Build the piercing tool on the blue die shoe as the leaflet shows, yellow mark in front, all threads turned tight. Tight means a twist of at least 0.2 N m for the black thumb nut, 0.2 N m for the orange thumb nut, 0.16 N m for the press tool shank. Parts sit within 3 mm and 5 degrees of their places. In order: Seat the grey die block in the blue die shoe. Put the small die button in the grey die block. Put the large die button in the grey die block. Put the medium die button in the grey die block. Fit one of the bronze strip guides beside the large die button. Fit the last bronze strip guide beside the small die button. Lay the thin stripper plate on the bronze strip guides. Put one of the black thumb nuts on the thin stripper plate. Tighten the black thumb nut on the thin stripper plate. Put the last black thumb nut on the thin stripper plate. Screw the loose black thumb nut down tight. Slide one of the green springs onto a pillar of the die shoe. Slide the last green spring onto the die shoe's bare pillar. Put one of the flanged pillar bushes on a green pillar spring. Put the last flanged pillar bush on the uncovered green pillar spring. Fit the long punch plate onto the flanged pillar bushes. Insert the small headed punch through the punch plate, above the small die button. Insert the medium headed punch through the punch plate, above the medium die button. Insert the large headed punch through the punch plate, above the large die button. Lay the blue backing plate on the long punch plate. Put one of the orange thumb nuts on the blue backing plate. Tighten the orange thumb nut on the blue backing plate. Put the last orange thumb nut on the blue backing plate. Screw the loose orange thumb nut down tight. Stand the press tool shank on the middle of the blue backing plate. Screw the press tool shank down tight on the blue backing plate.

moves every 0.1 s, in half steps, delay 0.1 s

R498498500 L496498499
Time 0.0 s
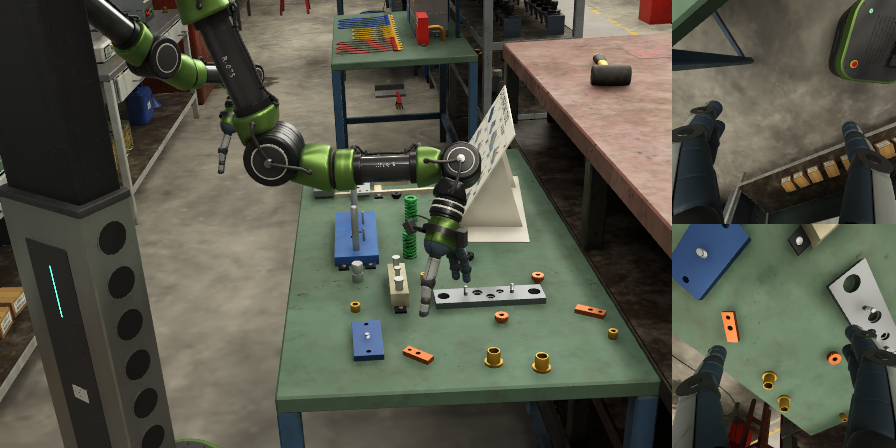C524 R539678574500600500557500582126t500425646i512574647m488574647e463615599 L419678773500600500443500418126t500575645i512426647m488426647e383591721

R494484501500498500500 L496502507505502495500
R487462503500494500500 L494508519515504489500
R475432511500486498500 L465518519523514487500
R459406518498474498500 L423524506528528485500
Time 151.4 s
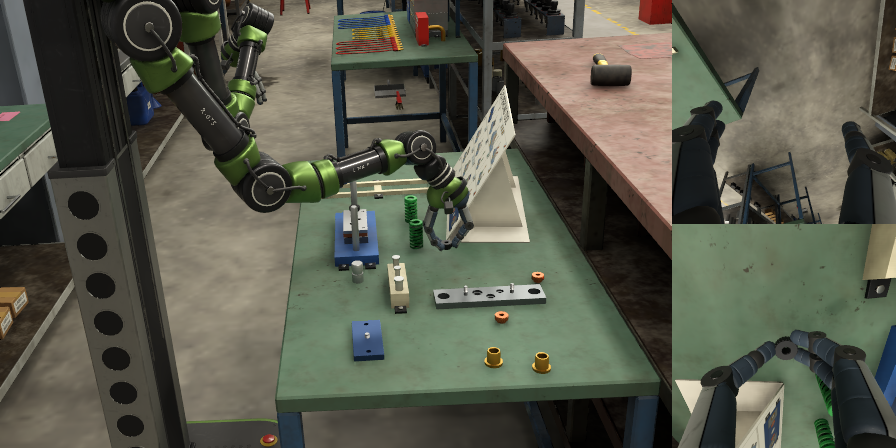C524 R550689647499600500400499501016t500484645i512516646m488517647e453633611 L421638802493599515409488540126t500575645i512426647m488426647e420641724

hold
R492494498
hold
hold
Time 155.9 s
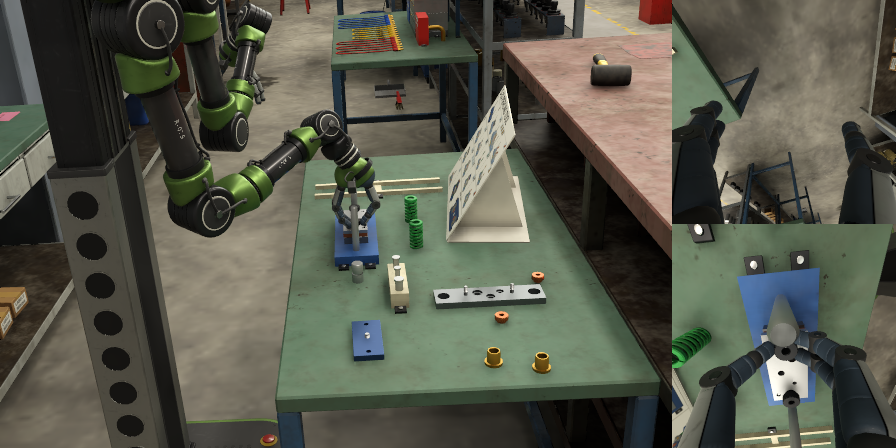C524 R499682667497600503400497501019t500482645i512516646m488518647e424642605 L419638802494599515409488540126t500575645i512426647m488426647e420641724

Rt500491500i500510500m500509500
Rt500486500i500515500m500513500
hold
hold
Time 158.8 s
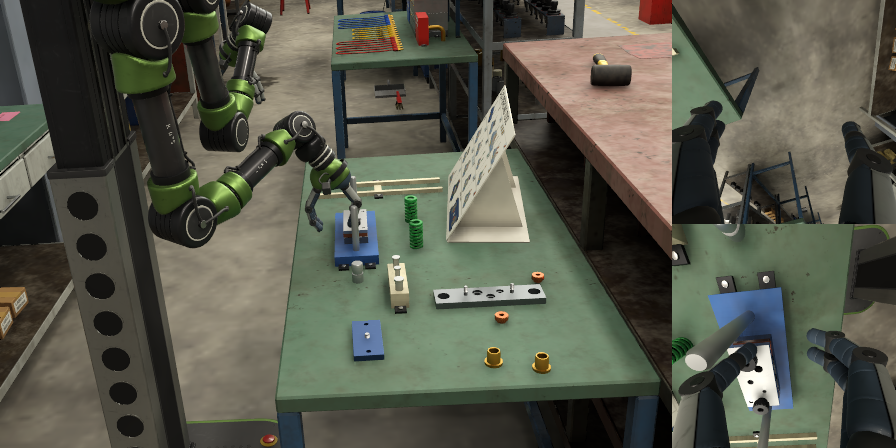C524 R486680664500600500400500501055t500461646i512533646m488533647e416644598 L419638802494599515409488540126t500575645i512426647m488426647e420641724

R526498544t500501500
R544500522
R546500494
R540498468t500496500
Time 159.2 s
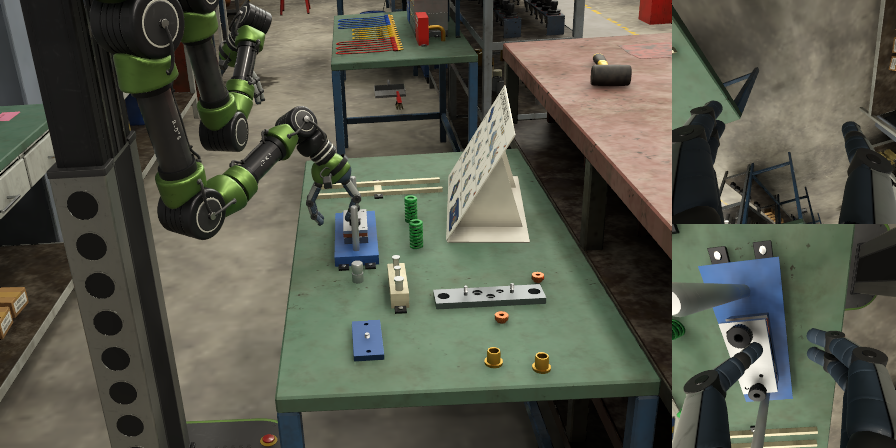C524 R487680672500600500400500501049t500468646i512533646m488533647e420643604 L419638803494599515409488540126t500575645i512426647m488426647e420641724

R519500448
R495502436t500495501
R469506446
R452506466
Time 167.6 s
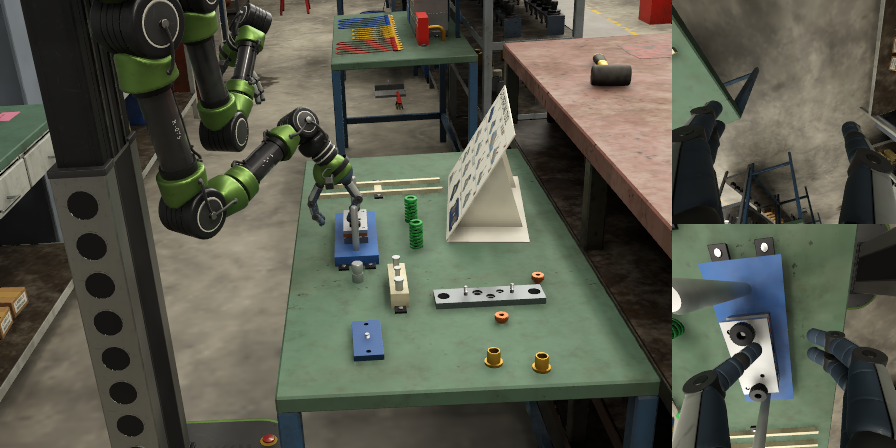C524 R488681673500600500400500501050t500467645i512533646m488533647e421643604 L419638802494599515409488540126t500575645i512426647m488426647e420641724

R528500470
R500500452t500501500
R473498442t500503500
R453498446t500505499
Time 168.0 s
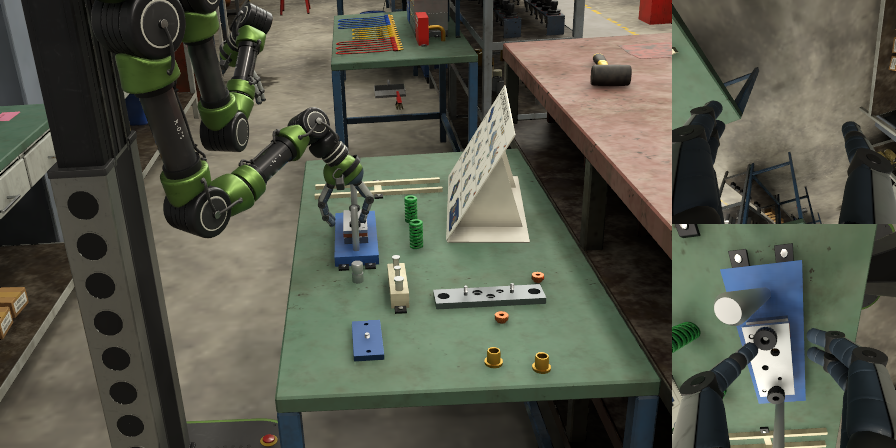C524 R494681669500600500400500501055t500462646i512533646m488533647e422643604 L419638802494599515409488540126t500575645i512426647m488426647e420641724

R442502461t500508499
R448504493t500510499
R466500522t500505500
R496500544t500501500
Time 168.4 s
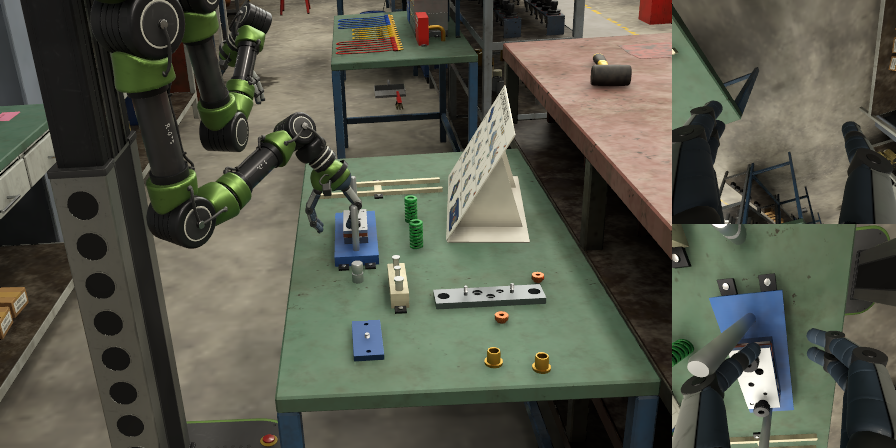C524 R487681663501600500400501501051t500465645i512533646m488533647e415644597 L419638802494599515409488540126t500575645i512426647m488426647e420641724

R523500556t500498500
R542498548
R550498531
R546496502t500493501
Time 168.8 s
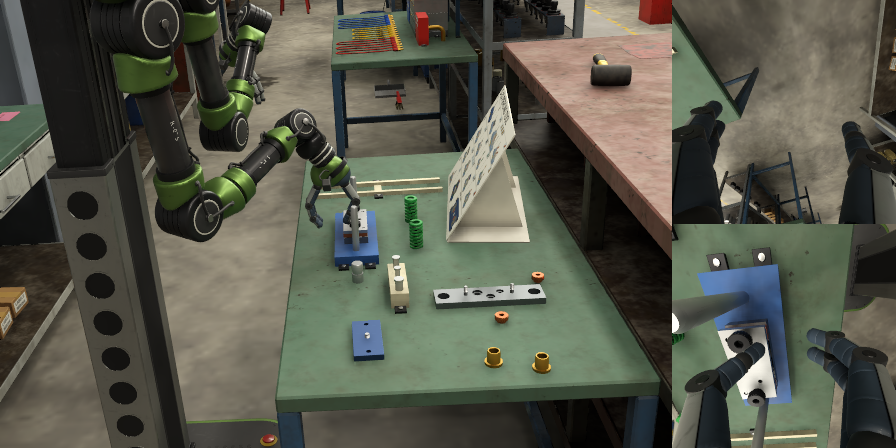C524 R487681671500600500400500501045t500472644i512533646m488533647e420643603 L419638802494599515409488540126t500575645i512426647m488426647e420641724

R534498476t500501501i500497500m500496500
R530500466i500490500m500490500
R532502468500496500500t500501500i500499500m500499500
R526504476500466500500t500503499i500499499m500499499
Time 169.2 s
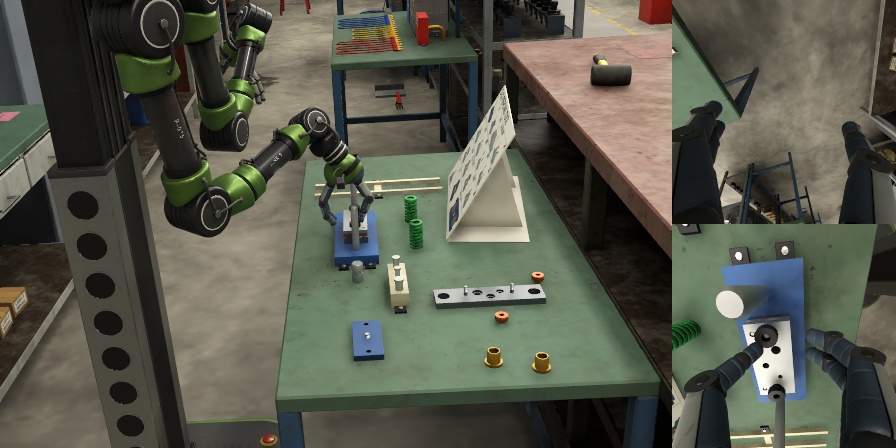C524 R495681670500600500400500501044t500469645i512530646m488530647e423643605 L419638802494599515409488540126t500575645i512426647m488426647e420641724

R514502488500432500500t500507499i500497499m500496499
R506498496500434498500t500508499i500494499m500494499
Rt500501501i500499501m500499501
Rt500499501i500500501m500500501
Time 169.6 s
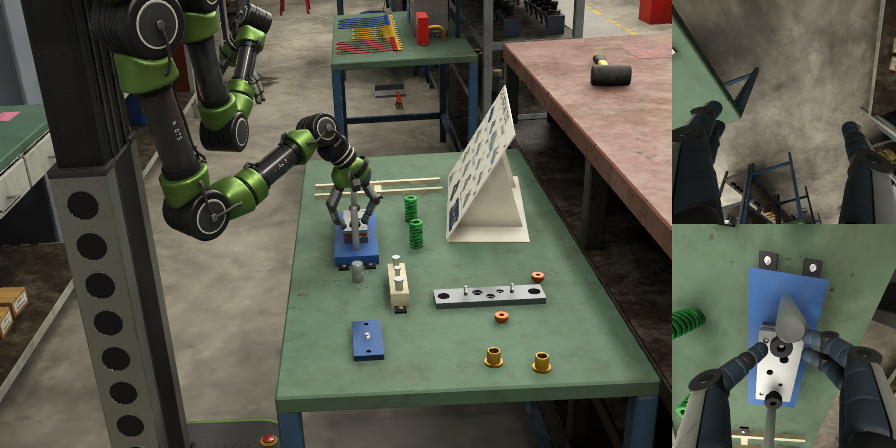C524 R498681668500600500404499473034t500475645i512526646m488525646e422643603 L419638802494599515409488540126t500575645i512426647m488426647e420641724

Rt500508498i500494499m500494499
Rt500502500i500498500m500497500
Rt500504500i500496500m500495500
Rt500497501i500497501m500496501
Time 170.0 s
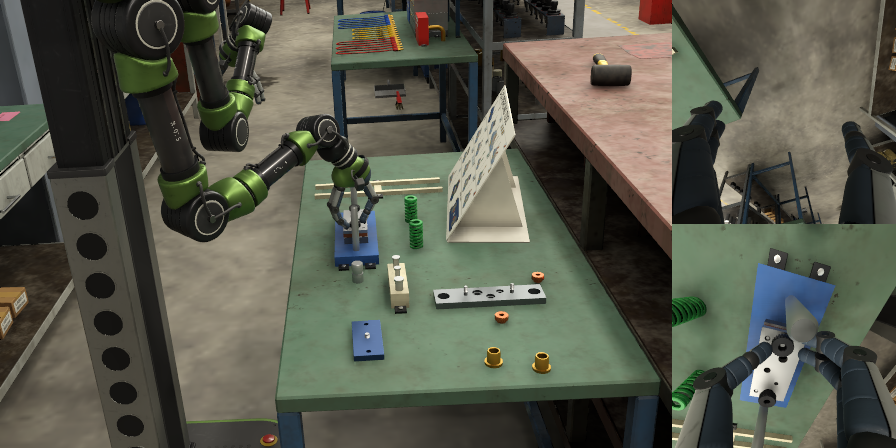C524 R498681668500600500406500467028t500478644i512523646m488523646e422643602 L419638802494599515409488540126t500575645i512426647m488426647e420641724

Rm500495500
Ri500496500m500495500
Ri500495500m500495500
Ri500495500m500495500
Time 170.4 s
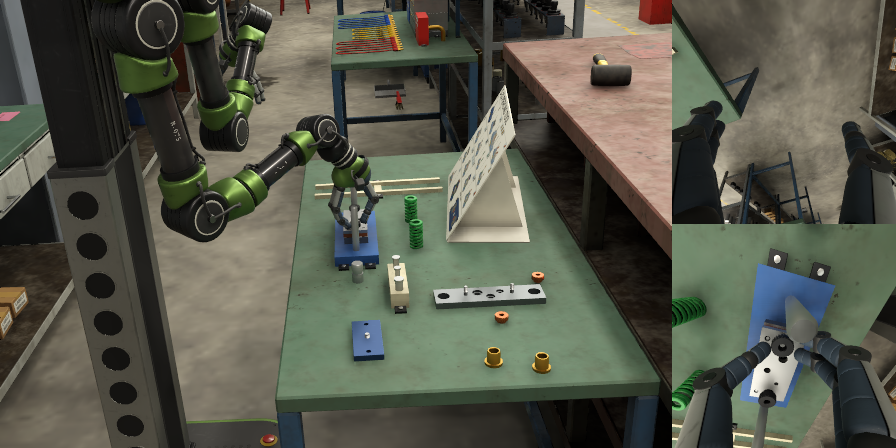C524 R498681668500600500406500467025t500476645i512520647m488517647e422643602 L419638802494599515409488540126t500575645i512426647m488426647e420641724

Ri500495500m500495500
Ri500495500m500494500
Ri500495500m500500499
Ri500495500m500500499
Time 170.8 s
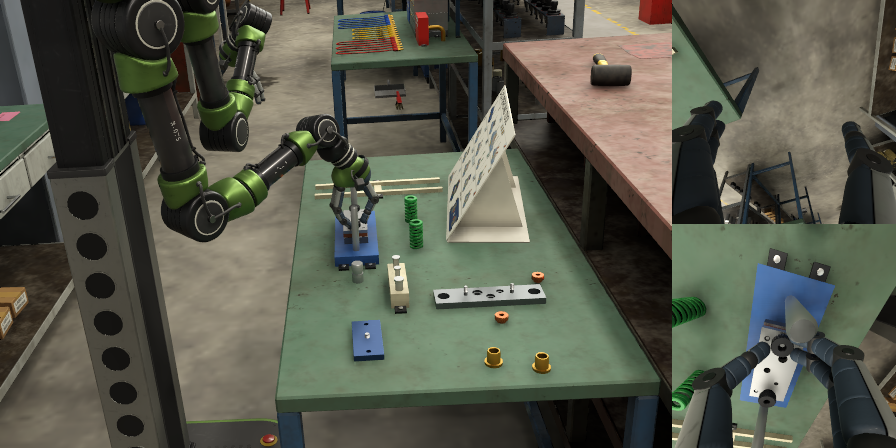C524 R498681668500600500406500467020t500476645i512513647m488513648e422643602 L419638802494599515409488540126t500575645i512426647m488426647e420641724

Rt500505498i500496498m500493497
Rt500515495i500489495m500485495
Rt500523490i500482491m500479491
Rt500523490i500481491m500479490
Rt500518493i500483492m500479491
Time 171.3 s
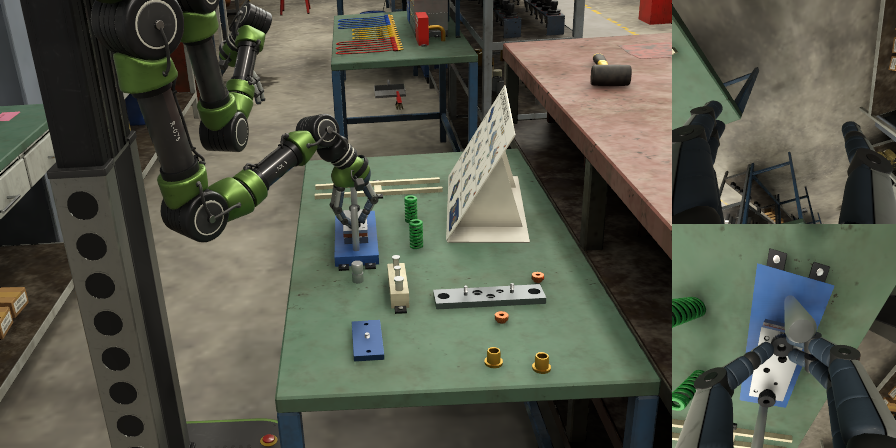C524 R498681668500600500406500467012t500482643i512510646m488511646e422643602 L419638802494599515409488540126t500575645i512426647m488426647e420641724

Rm500482492
Rt500515493m500481491
Rt500516493i500484492
Ri500483492m500480491
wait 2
R500504498500518500500
R500504498500536500500
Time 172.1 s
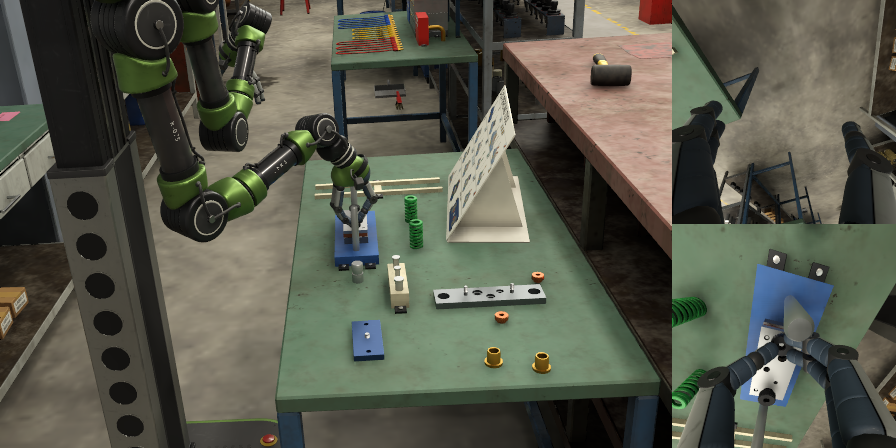C524 R498681668501600500405501467007t500485642i512509646m488509646e422643602 L419638802494599515409488540126t500575645i512426647m488426647e420641724

R500504498500550500500
R500504498500556500500
R500504498500558500500
R500504498500556500500
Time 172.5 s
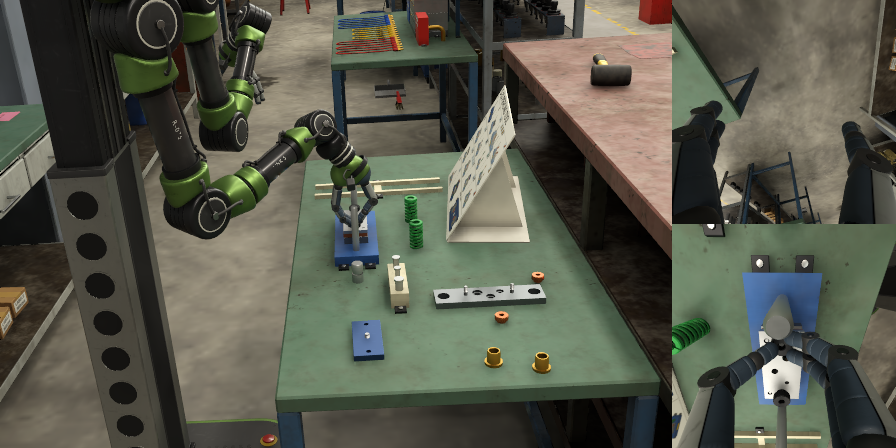C524 R498681668501600500400501495007t500485642i512509646m488509646e423643604 L419638802494599515409488540126t500575645i512426647m488426647e420641724

R500504498500540500500
hold
hold
hold
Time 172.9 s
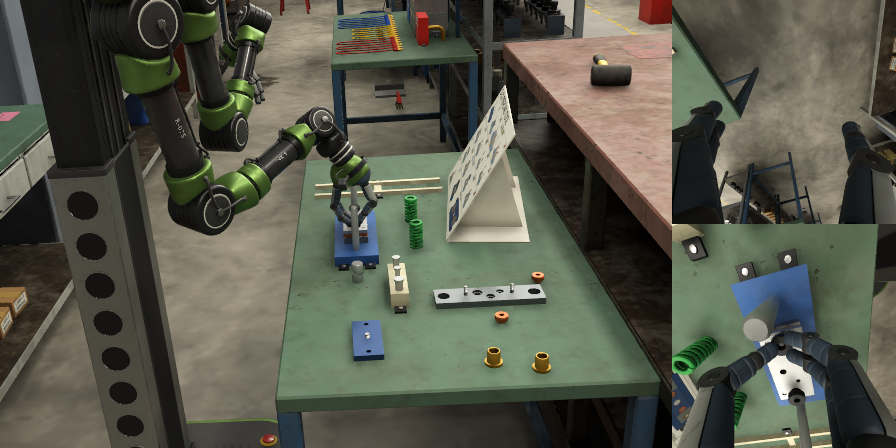C524 R498681668501600500401501516007t500485642i512509646m488509646e424642607 L419638802494599515409488540126t500575645i512426647m488426647e420641724

hold
R502504496500514500500
R502504496500524500500
R500504496500534500500
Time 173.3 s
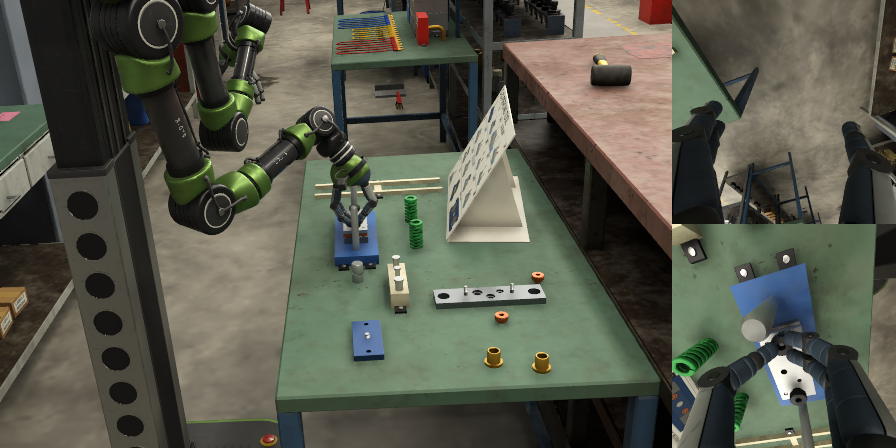C524 R498681668501600500402501517007t500485642i512509646m488509646e425642607 L419638802494599515409488540126t500575645i512426647m488426647e420641724

R500504496500534502500
R500504496500526502500
hold
hold
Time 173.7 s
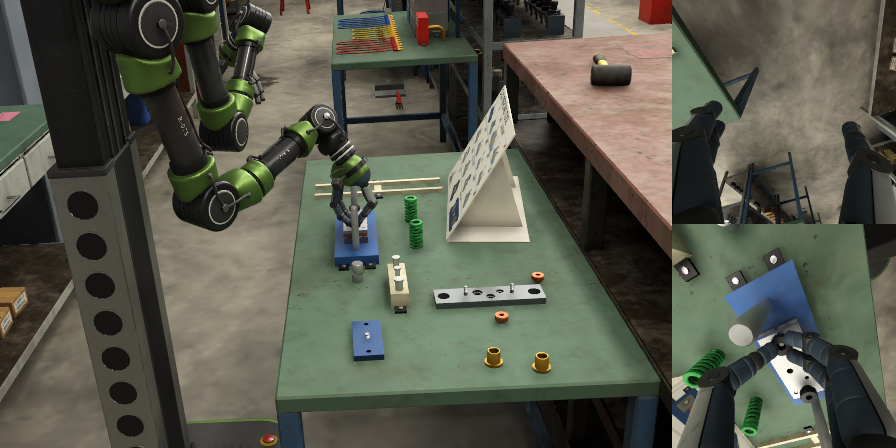C524 R498681668500600500406500535007t500485642i512509646m488509646e426641609 L419638802494599515409488540126t500575645i512426647m488426647e420641724

hold
hold
R500500498500500500500
hold
hold
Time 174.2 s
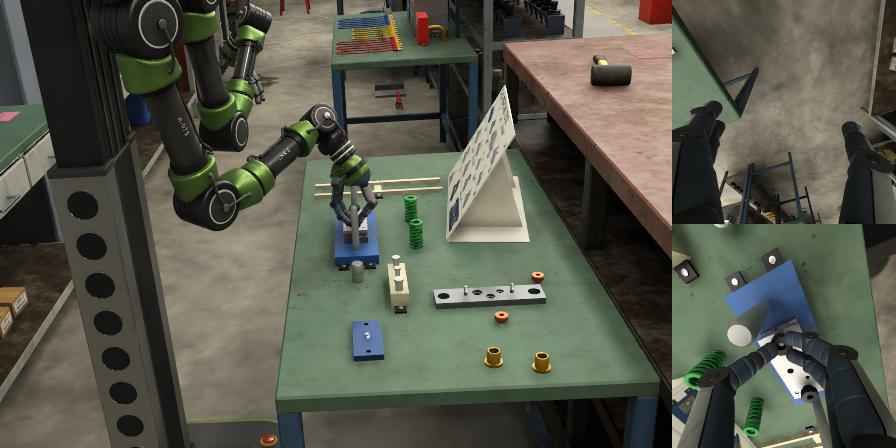C524 R498681668500600500406500535007t500485642i512509646m488509646e426641609 L419638802494599515409488540126t500575645i512426647m488426647e420641724

hold
R498500498500500500500
hold
hold
hold
R498498498500500500500
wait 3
Rt500518492m500481490
Rt500513494i500490494m500488493
Rt500502500i500503499m500501498
Rt500493503i500513501m500512500
Rt500491503i500515502m500515501
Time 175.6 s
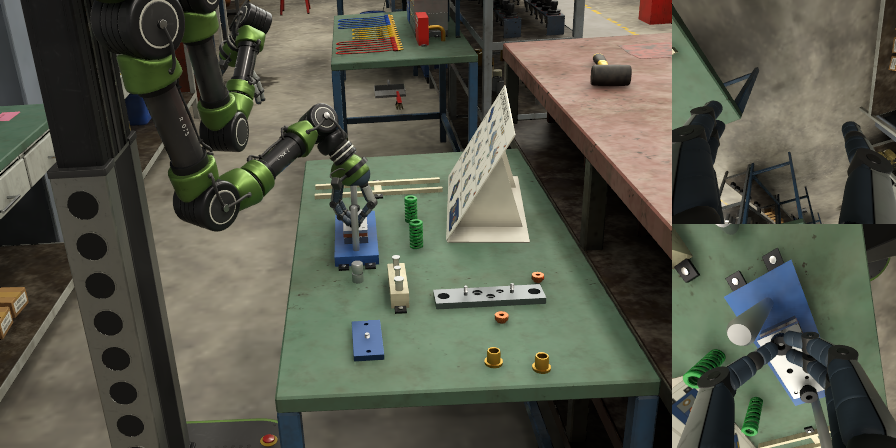C524 R498681668500600500406500535007t500485643i512508645m488509646e426641609 L419638802494599515409488540126t500575645i512426647m488426647e420641724

R498500498t500489503
Rt500491502m500506500
Rt500497501i500502500m500501500
Rt500501500
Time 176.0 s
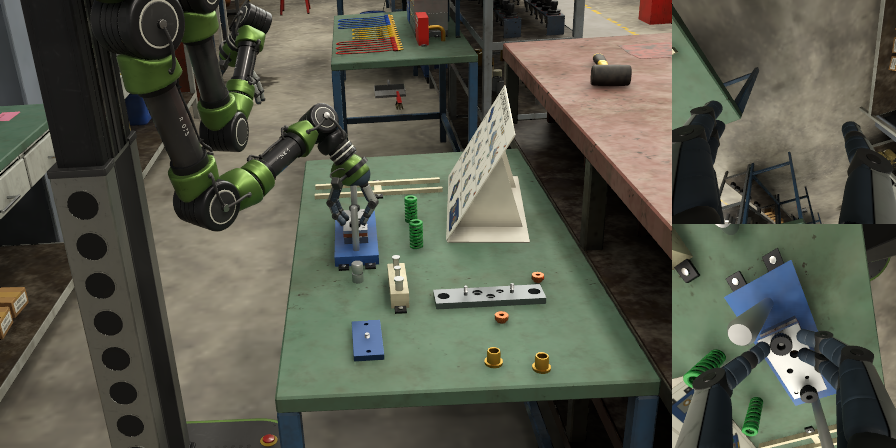C524 R498681668500600500406500535031t500475646i512523647m488523646e426641609 L419638802494599515409488540126t500575645i512426647m488426647e420641724

hold
hold
R500478498500504500500
R506458500500502500500t500496500i500504500m500504500
R526442524500490500500t500494500i500507500m500507500
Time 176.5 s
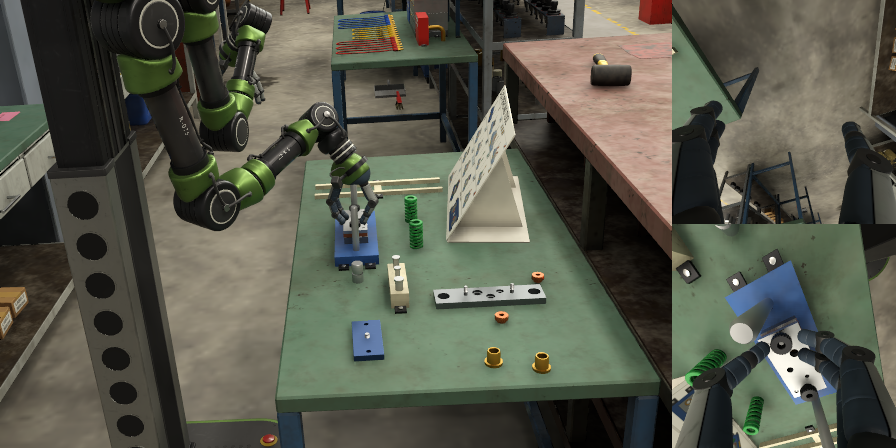C524 R498679668500600500407500536031t500475646i512523647m488523646e427641610 L419638802494599515409488540126t500575645i512426647m488426647e420641724

R551444551500472500500i500506500
R579458579500458500500
R599480593500448500500
R611498599500446498500
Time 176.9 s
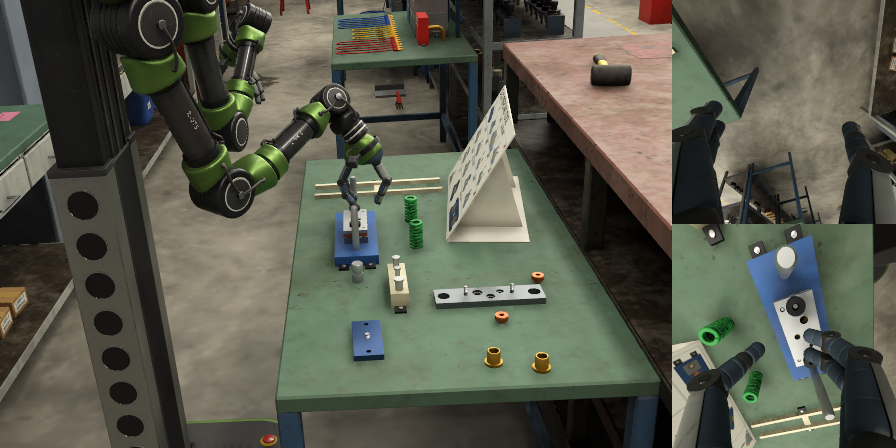C524 R505671675500600500403500524043t500470646i512529647m488529646e433638617 L419638802494599515409488540126t500575645i512426647m488426647e420641724

R613510599502446498500
R607514599502450498500
R595514593504454498500
R571516573504466498500
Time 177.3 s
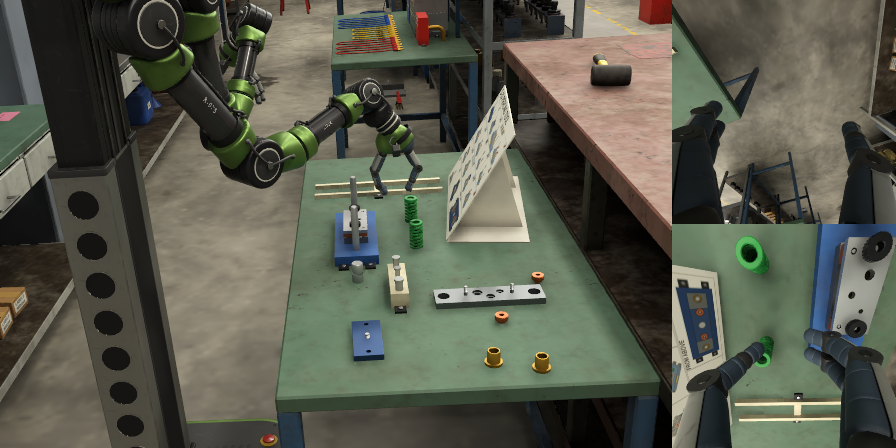C524 R527672695499600499401499489043t500469646i512530647m488530646e448628630 L419638802494599515409488540126t500575645i512426647m488426647e420641724

R545520550502476498500
R520516526
hold
hold
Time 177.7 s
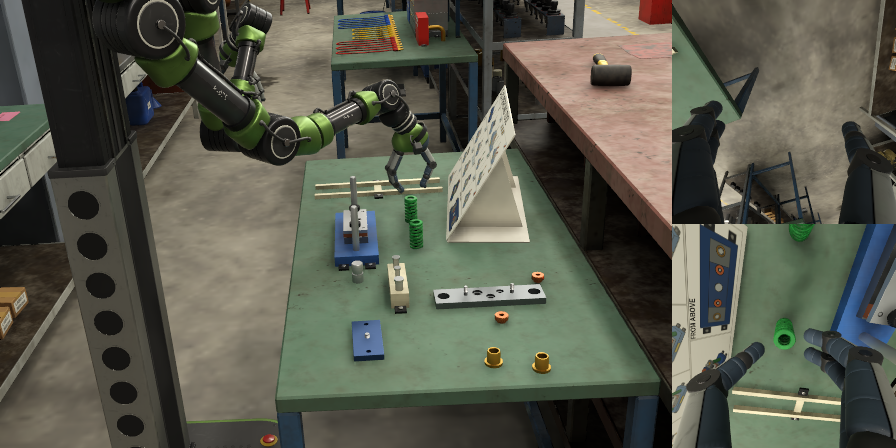C524 R535675703500600499403500476043t500469646i512530647m488530646e456619638 L419638802494599515409488540126t500575645i512426647m488426647e419641724

hold
R498498498502500500500
hold
hold
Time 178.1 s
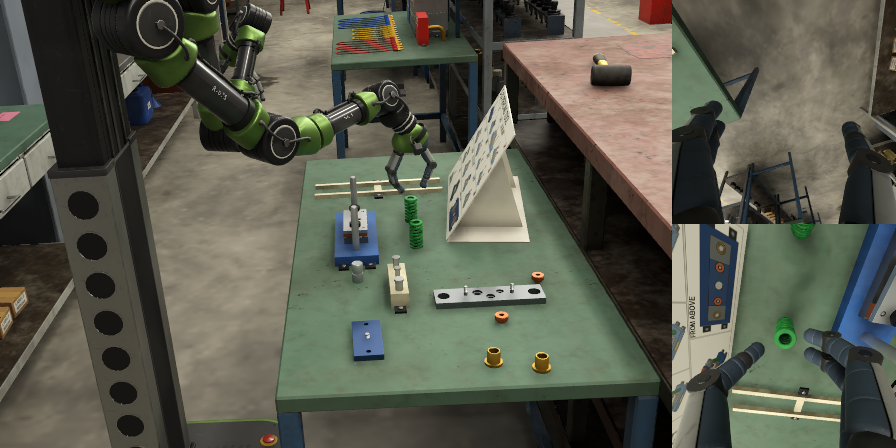C524 R535676704500600500403500475043t500469646i512530647m488530646e457619638 L419638802494599515409488540126t500575645i512426647m488426647e419641724

hold
R494510502
R492524506
R492536506
R496542502
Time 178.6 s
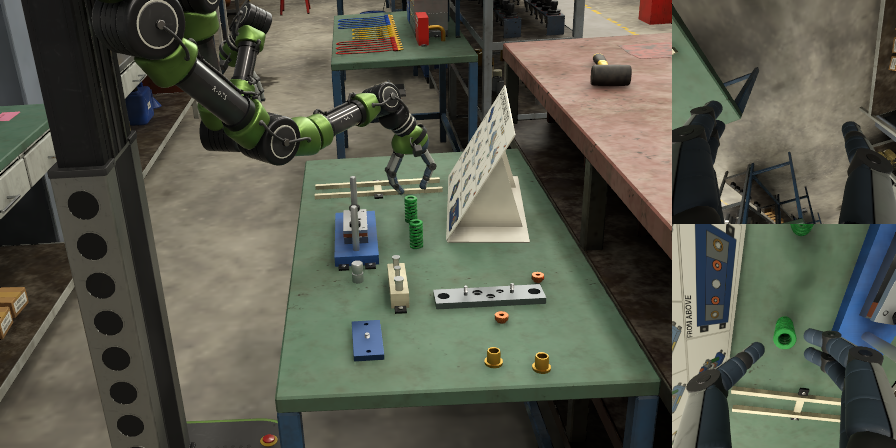C524 R534677704500600500403500475043t500469646i512530647m488530646e456619638 L419638802494599515409488540126t500575645i512426647m488426647e419641724

R498538500
R498532498
R498518498
hold
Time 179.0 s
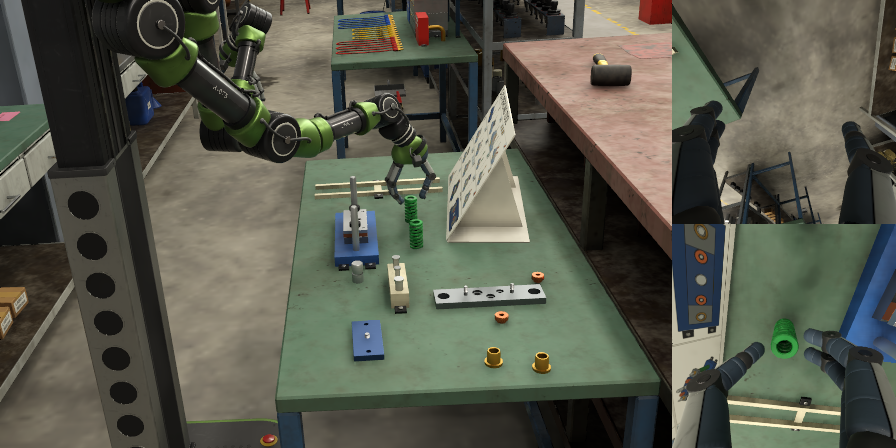C524 R534683705500600500403500475043t500469646i512530647m488530646e457618639 L419638802494599515409488540126t500575645i512426647m488426647e420641724

hold
hold
Rt500506500i500495500m500495500
hold
Rt500506500i500495500
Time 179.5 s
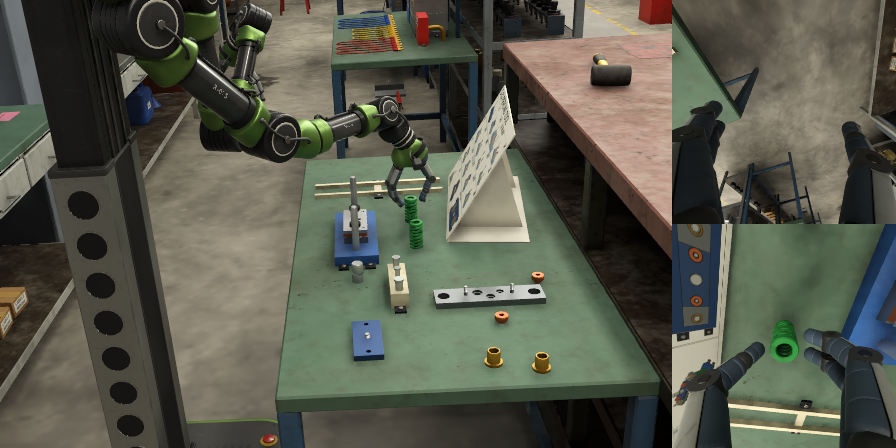C524 R534685705500600500403500475041t500471646i512529647m488529646e457618639 L419638802494599515409488540126t500575645i512426647m488426647e419641724

Rt500506500i500495500m500495500
Rt500506500i500495500
Rt500501500i500495500m500495500
Ri500495500m500495500
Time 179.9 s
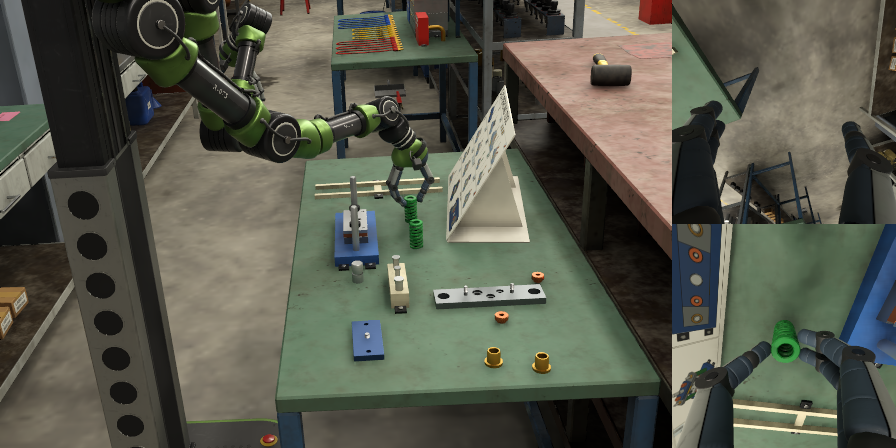C524 R534685705500600500403500475029t500477646i512523647m488523646e457618639 L419638802494599515409488540126t500575645i512426647m488426647e420641724

Rt500504499i500498500m500499500
Rt500512496i500496498m500497499
Rt500518494i500492497m500493497
Rt500517493i500489496m500489496
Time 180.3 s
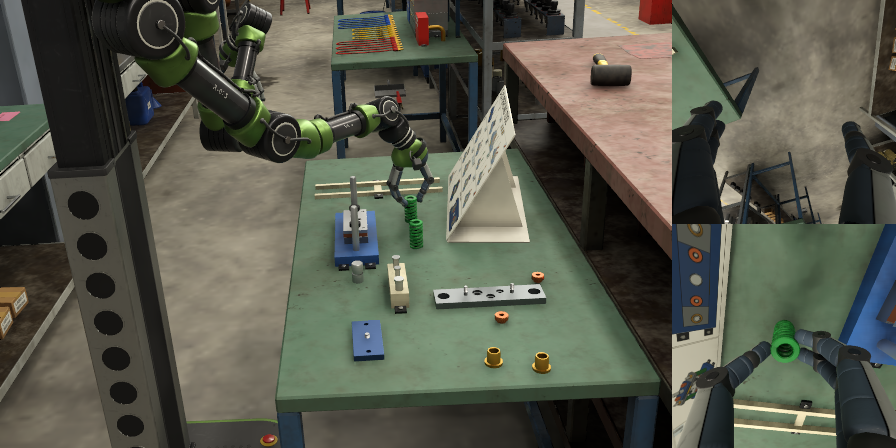C524 R534685705500600500403500475025t500479646i512521647m488522647e457618639 L419638802494599515409488540126t500575645i512426647m488426647e419641724

Rt500515495i500487496m500487496
R498498498t500514495
hold
hold
R496476498
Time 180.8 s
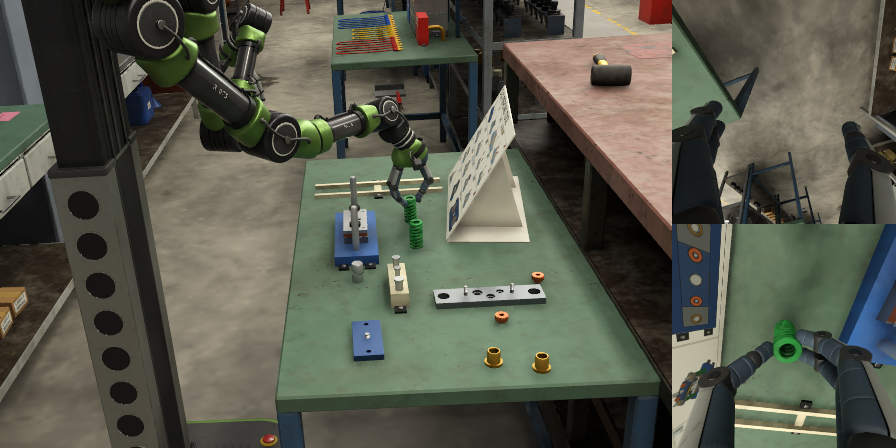C524 R534685705500600500403500475023t500482645i512521647m488522646e457618639 L419638802494599515409488540126t500575645i512426647m488426647e419641724

R490452498500502500500
R470424498500512500500
R446404499500520502500
R430386501500524502500
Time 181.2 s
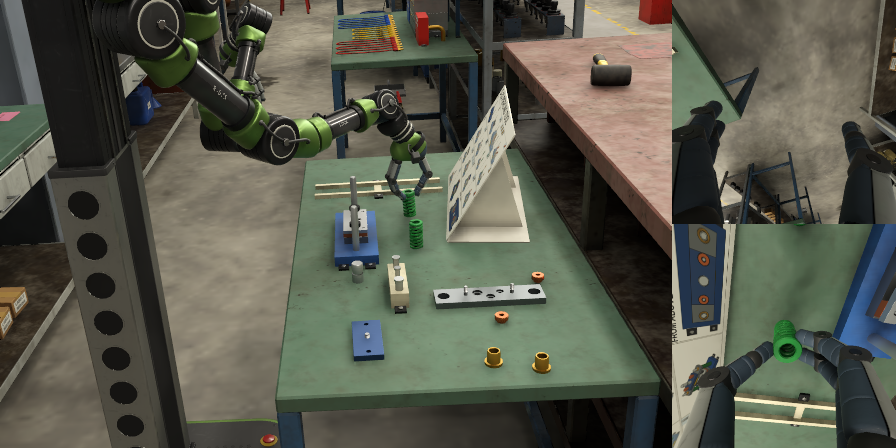C524 R533679705500600500403500477023t500482645i512521647m488522646e455620638 L419638802494599515409488540126t500575645i512426647m488426647e419641724

R422378499498520504500
R412378499498506504500
R404388495498490504500
R394410489500474504500
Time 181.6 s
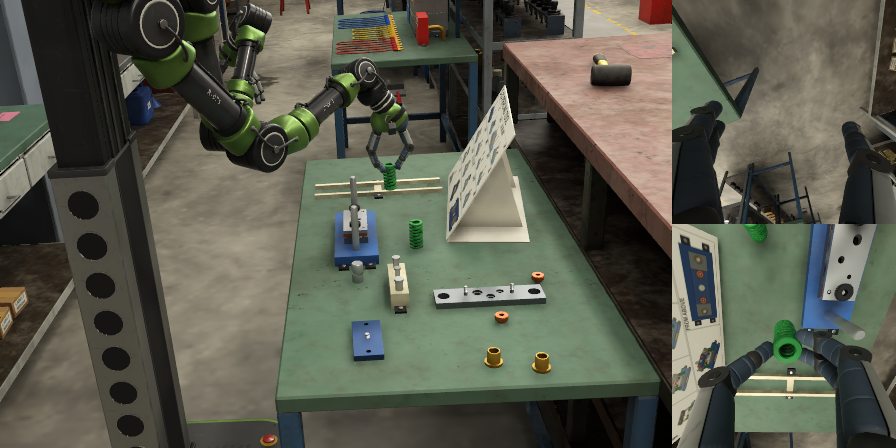C524 R522662705499600500401499488023t500482645i512521647m488522646e449623638 L419638802494599515409488540126t500575645i512426647m488426647e419641724

R390438485500466504500
R412474485500470504500
R440502489498478504500
R468512492
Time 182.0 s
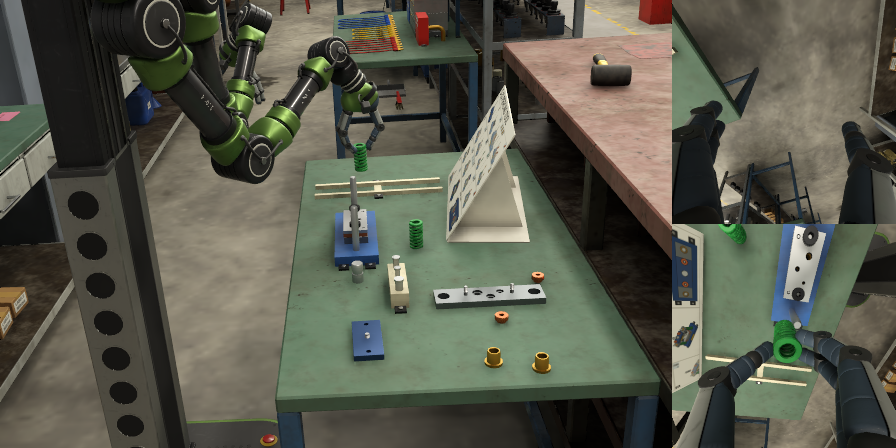C524 R503648704498600500404498472023t500482645i512521647m488522646e442628634 L419638802494599515409488540126t500575645i512426647m488426647e420641724

R486508496500494502500
hold
hold
hold
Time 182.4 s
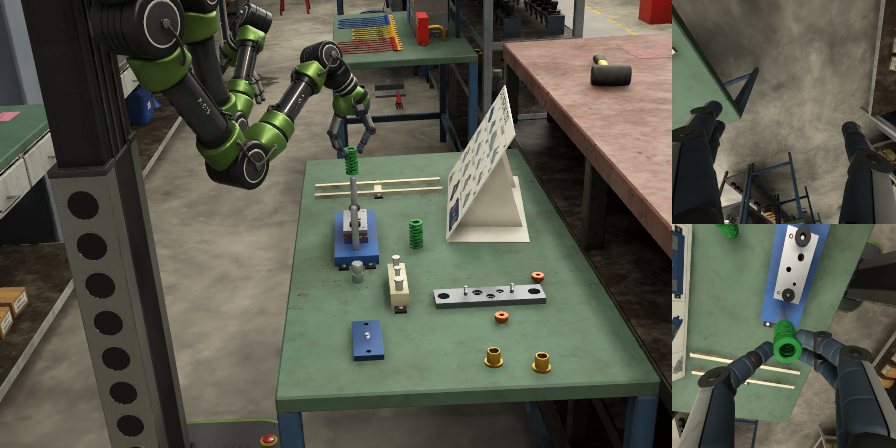C524 R499650703496600500406496467023t500482645i512521647m488522646e440630633 L419638802494599515409488540126t500575645i512426647m488426647e420641724

hold
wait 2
R498500498
R498502498498500500500
R498508498
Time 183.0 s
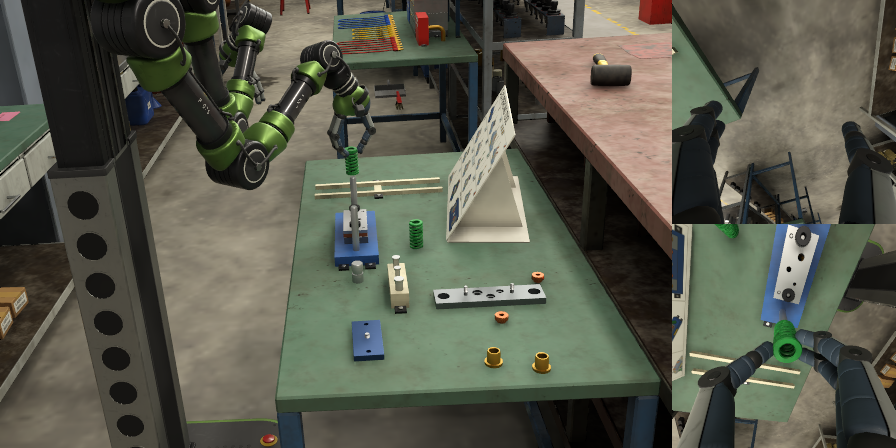C524 R499650703496600500406496467023t500482645i512521647m488522646e440630633 L419638802494599515409488540126t500575645i512426647m488426647e420641724

R498510498
R498512498t500513495i500487495m500487495
R498512498
R498512496
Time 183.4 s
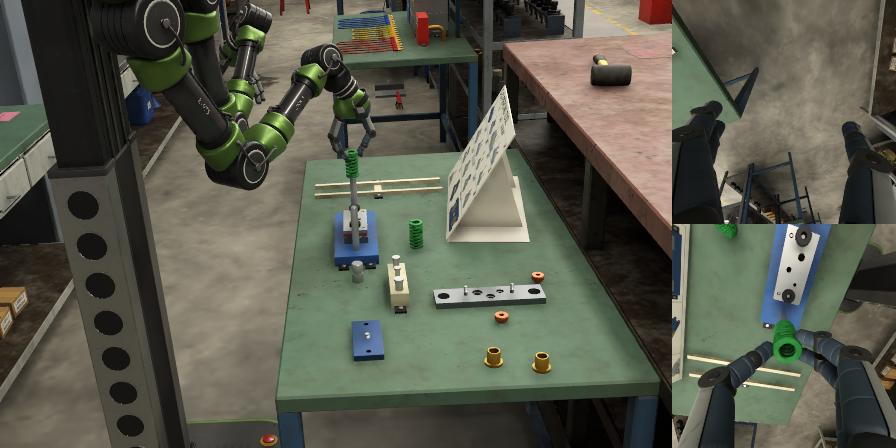C524 R500652703496600499406496467023t500481645i512521646m488521646e440630633 L419638802494599515409488540126t500575645i512426647m488426647e420641724

R496508496
hold
hold
R498498498
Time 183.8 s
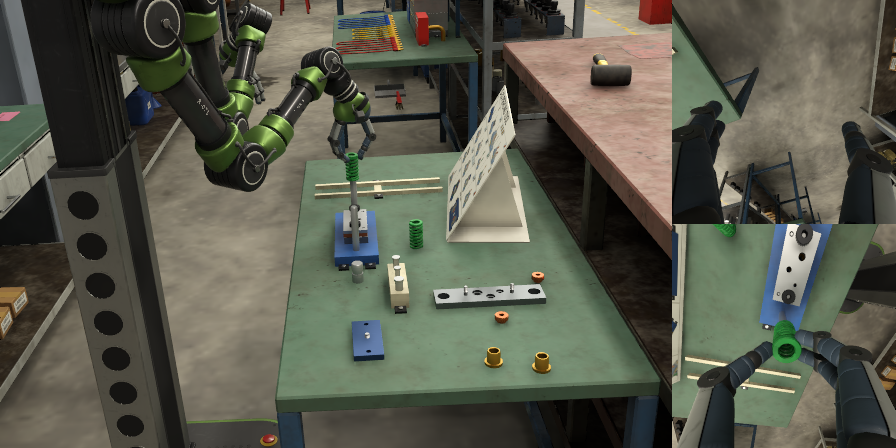C524 R499654703496600499406496467023t500481645i512520646m488521646e439631632 L419638802494599515409488540126t500575645i512426647m488426647e420641724

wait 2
R498516498
R498534498
R498552498
R498560498
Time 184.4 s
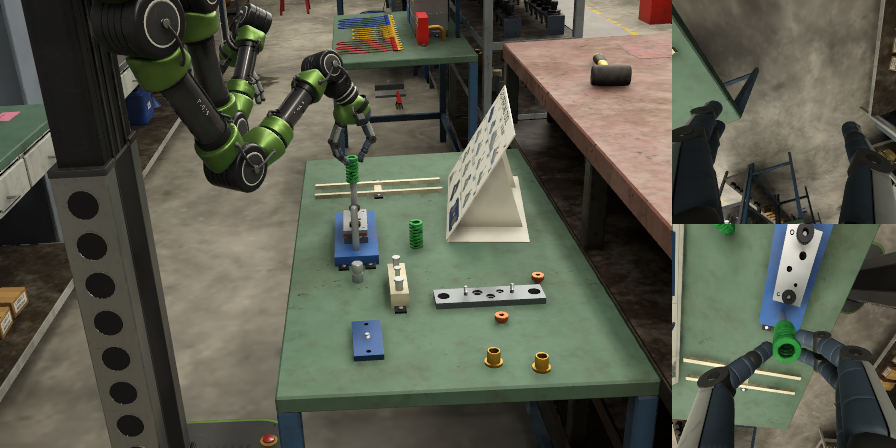C524 R499657703496600499406496467023t500481645i512520646m488521646e439631631 L419638802494599515409488540126t500575645i512426647m488426647e420641724

R498564498
R498566498
R498566498
R498562498
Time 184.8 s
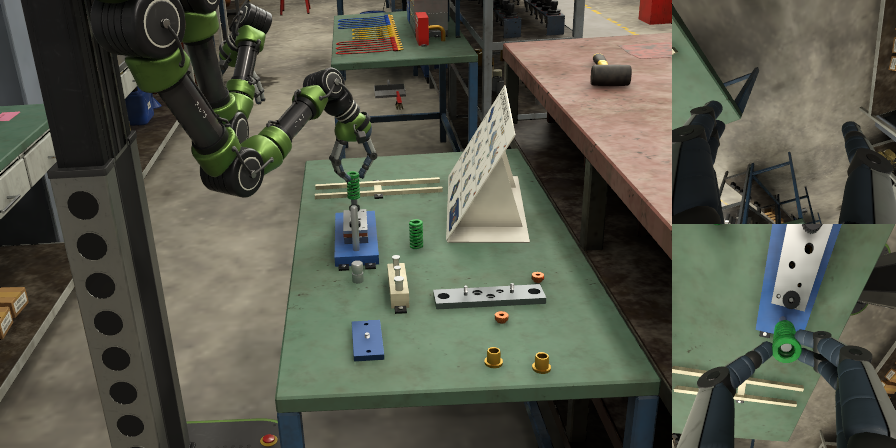C524 R500668703496600499406496467023t500481645i512520646m488521646e437633629 L419638802494599515409488540126t500575645i512426647m488426647e420641724

R498550498
R496536498
R498524498
R498518498
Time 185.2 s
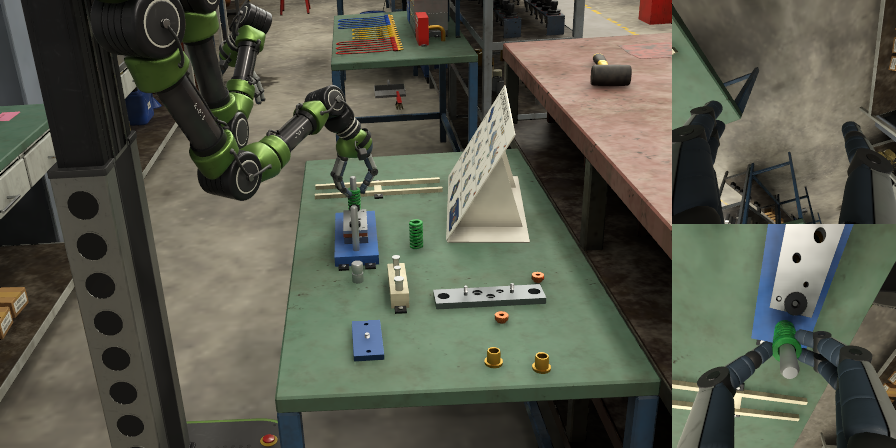C524 R500677703496600499406496467023t500481645i512520646m488521646e436634627 L419638802494599515409488540126t500575645i512426647m488426647e420641724

R498510498
hold
hold
hold
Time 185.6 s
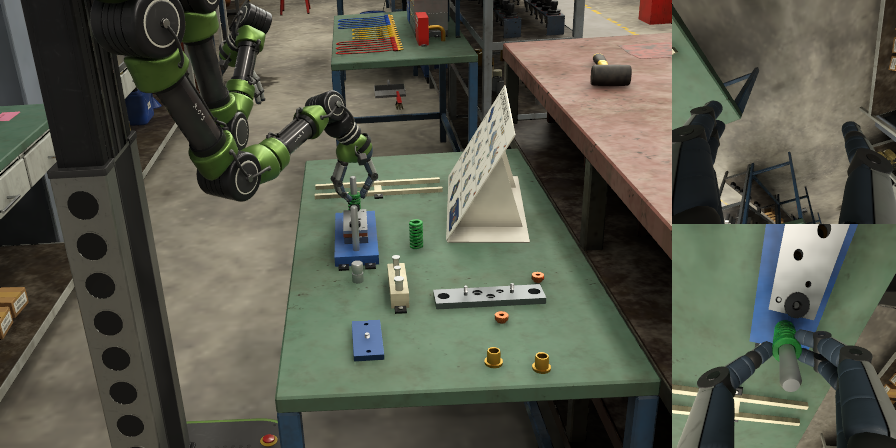C524 R499680703496600499406496467023t500481645i512520646m488521646e436634627 L419638802494599515409488540126t500575645i512426647m488426647e420641724

Rt500510497i500491497m500491497
Rt500503499i500497499m500497499
Rt500499500i500501500m500501500
Rt500498500i500502500m500502500
Rt500497500i500503500m500503500
R498500498t500497500m500503500
Ri500502500
Rt500497500m500499500
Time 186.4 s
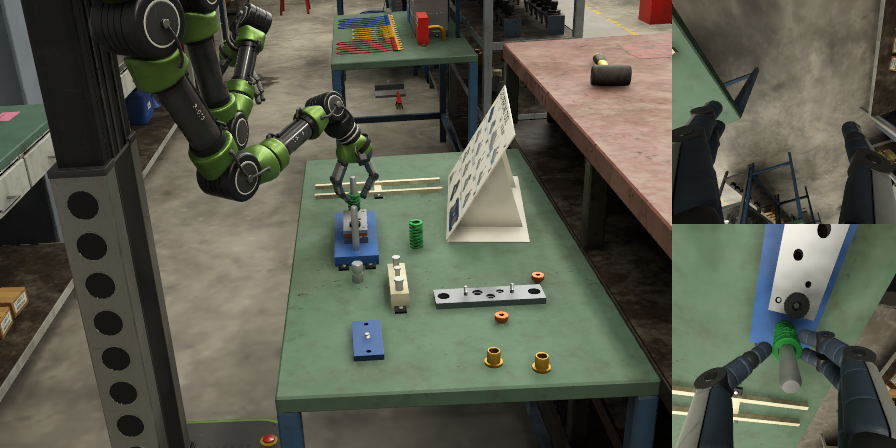C524 R499680703496600499406496467031t500477645i512524646m488525646e436634627 L419638802494599515409488540126t500575645i512426647m488426647e420641724

Rm500499500
Rt500498500
Rm500501500
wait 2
R498476498
R498454498
R498432498
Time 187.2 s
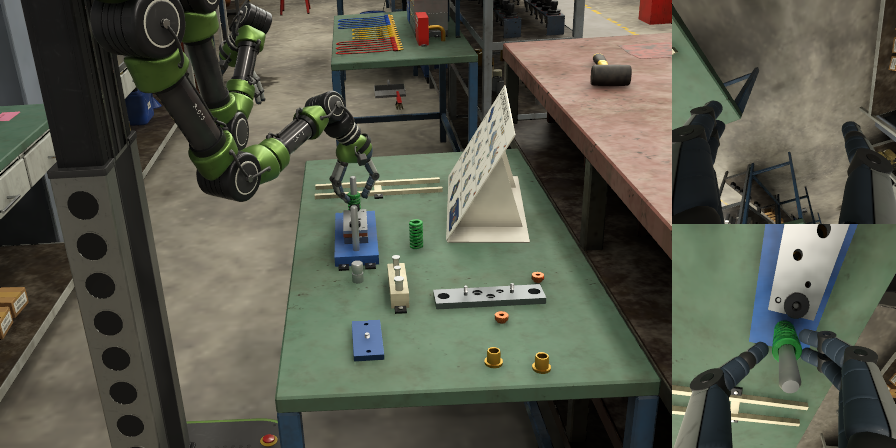C524 R499679703496600499406496467034t500474645i512525646m488525646e436634627 L419638802494599515409488540126t500575645i512426647m488426647e420641724

R498426496
R502422492500498500500
R508424482500496500500t500495500i500505500m500504500
R528442452
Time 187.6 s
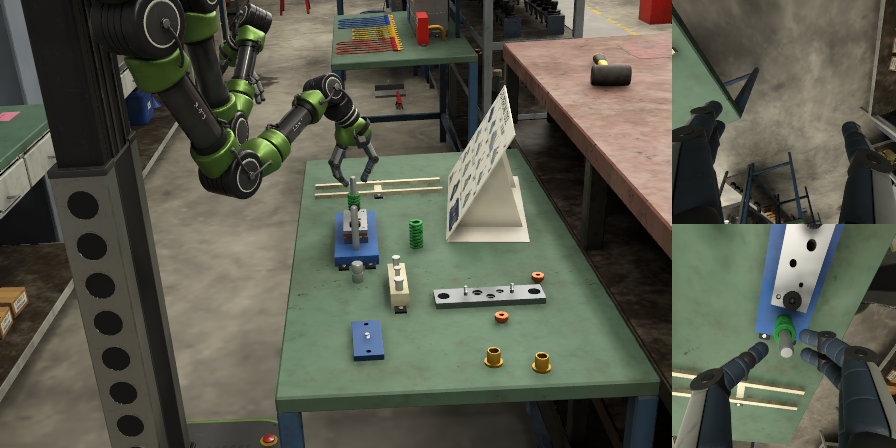C524 R500667702496600499406496467034t500474645i512525646m488526646e437633628 L419638802494599515409488540126t500575645i512426647m488426647e420641724

R551466421500504498500
R575504407500526498500
R593532409500550496500
R601548413500566496500
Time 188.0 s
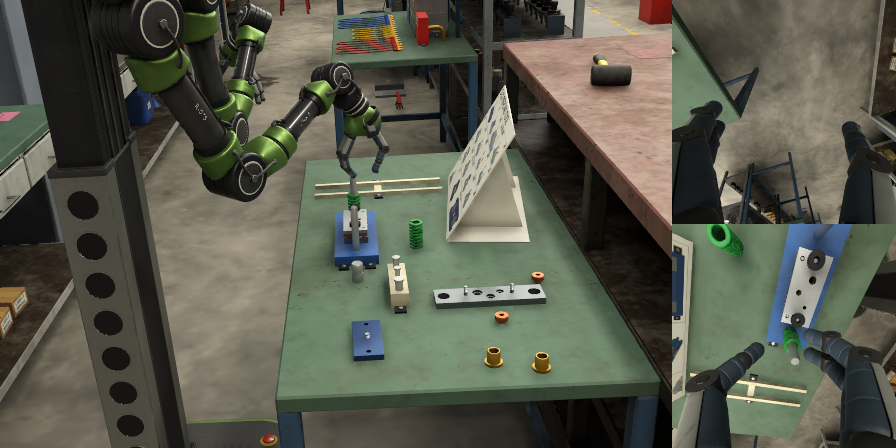C524 R507661692497600500405497470043t500469645i512530646m488529646e439634625 L419638802494599515409488540126t500575645i512426647m488426647e420641724

R605550411498570496500
R597544407498566496500
R587540409500556496500
R563536427500540496500
